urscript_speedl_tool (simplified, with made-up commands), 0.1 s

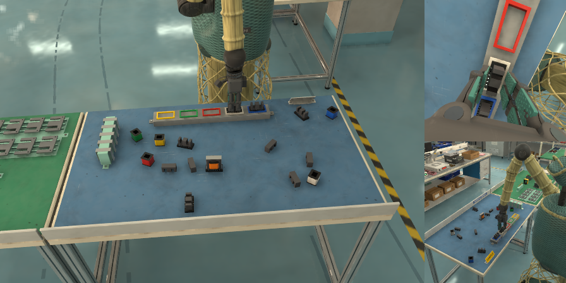R 59 958 1208, 0 100 -1, -7 1 100, 35. Base. Camera 1027, -3 70 71, 100 4 0

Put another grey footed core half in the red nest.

speedl(in_tool([0.001, 0.003, -0.071, 0.00, 0.00, 0.00]), a=5)
rq_move(176)
set_base([0.000, 0.000, 0.00])
